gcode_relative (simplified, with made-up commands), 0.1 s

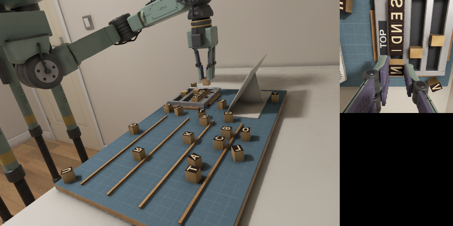R 701 228 96, -1 0 -100, -98 18 1, 21. Base. Camera 893 -506 295, -40 83 -39, 92 36 -16

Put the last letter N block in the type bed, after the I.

G91 G1 X-0.1 Y0.3 Z-3.6 A0.0 B-0.3 C0.0 S11.3
